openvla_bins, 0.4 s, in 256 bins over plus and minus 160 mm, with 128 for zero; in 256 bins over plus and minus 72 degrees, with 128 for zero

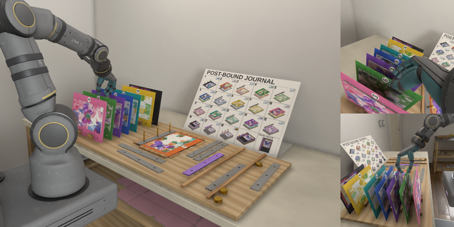R -262 -82 1103, -42 77 48, 63 -13 76, 17, tips 13 24 105, 17 54 105, 3 55 106. Base. Camera 1254, 5 -96 -28

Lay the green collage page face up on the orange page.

127 138 130 128 128 128 54 128 128 128 128 128 128 128 128 128 128 128 128
